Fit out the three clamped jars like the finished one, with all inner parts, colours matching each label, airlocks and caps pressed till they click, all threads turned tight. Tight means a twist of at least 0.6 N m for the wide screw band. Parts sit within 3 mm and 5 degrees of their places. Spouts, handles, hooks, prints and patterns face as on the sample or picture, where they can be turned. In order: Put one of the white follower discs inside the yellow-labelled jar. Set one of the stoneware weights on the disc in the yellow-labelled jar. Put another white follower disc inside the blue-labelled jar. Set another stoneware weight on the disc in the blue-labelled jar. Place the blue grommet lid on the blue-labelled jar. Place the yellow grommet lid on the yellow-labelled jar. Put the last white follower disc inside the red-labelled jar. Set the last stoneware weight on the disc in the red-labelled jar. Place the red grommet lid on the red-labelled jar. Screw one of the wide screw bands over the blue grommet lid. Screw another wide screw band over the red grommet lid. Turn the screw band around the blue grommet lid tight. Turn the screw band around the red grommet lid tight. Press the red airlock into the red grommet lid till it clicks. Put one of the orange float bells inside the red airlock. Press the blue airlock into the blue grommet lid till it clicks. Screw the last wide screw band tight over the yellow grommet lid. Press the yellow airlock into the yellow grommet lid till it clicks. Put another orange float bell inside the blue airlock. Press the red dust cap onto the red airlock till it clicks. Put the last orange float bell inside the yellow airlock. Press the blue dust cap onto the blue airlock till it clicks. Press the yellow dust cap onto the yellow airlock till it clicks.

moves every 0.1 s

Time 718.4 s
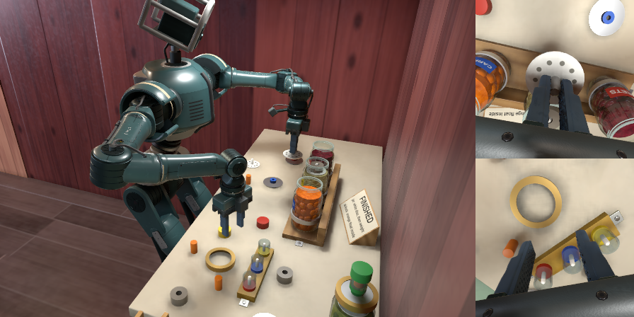C528 R498671454501600500571500570048e430601425 L554645535499600500534500594012e553604609

R463520464500502500500 L510498447e494494447
R463519464500502500500 L510498446e490491448
R463520464500503500500 L511499447e486493447
R464519464499503500500 L510499452499500498500
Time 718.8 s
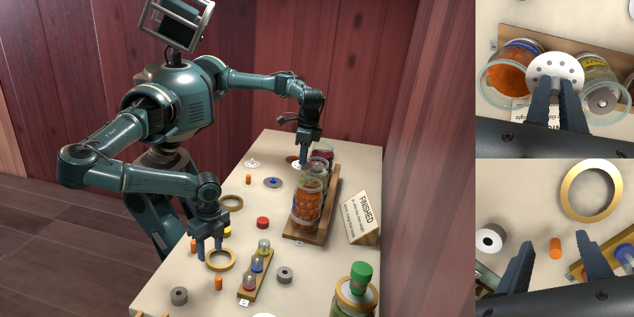C528 R482680439501600501574499567048e411603429 L558644512499600501534500594012e549601586

R464519465499502500500 L509499457
R466518468500502501500 L507499468
R470516471500503501500e481500511 L505500478
R478512478e487501508 L504501489
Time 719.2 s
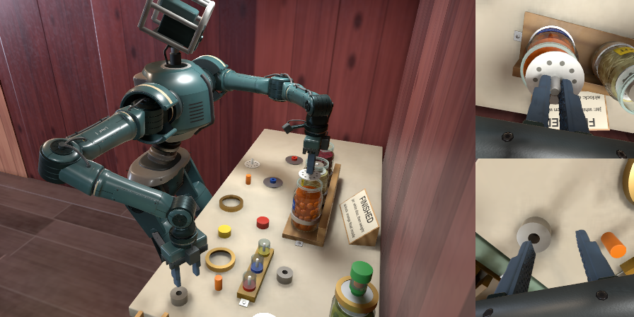C528 R468688425500600500576500565048e400602434 L561644498500600500534500594012e542599570

R486508485e492500504
R493504493500501500500e497500502
hold
hold
